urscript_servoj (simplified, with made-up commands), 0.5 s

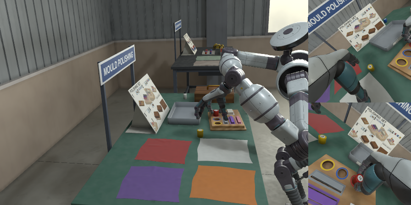R joints 135 0 -92 112 61 -88 95, 547 299 63, 0 0 -100, 95 31 0, 27, tips 21 32 153, 30 81 155, 6 77 154. L joints 17 63 59 121 77 -98 7, 490 610 146, 0 0 -100, -100 0 0, 119, tips 21 14 152, 30 -130 154, 6 -130 154. Torso joints 292. Base. Camera 111 2077 733, 41 -85 -31, -91 -42 -6
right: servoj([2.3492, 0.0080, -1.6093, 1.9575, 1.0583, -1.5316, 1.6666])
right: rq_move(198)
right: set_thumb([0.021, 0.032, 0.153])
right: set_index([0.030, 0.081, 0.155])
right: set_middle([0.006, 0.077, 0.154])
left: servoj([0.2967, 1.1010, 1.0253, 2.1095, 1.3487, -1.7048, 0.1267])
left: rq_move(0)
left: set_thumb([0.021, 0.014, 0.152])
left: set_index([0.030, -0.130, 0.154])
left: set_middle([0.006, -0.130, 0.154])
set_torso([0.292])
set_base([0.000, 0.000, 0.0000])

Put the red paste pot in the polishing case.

right: servoj([2.3426, 0.0074, -1.6158, 1.9589, 1.0490, -1.5298, 1.6701])
right: rq_move(229)
right: set_thumb([0.022, 0.043, 0.151])
right: set_index([0.029, 0.073, 0.153])
right: set_middle([0.006, 0.075, 0.153])
set_base([0.000, 0.000, -0.0001])
